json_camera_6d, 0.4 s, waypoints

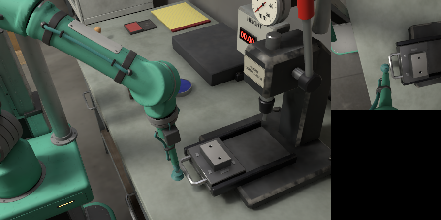R 35 173 893, 18 74 64, 91 -38 18, 40. Camera 747, -10 -78 -62
{"arm": {"position": [0.035, 0.173, 0.893], "rotation": [-0.383, -0.548, 0.744, 0.905, -0.383, 0.184], "gripper": 0.040}}

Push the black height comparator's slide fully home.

{"arm": {"position": [0.105, 0.149, 0.912], "rotation": [-0.383, -0.546, 0.745, 0.904, -0.387, 0.181], "gripper": 0.040}}
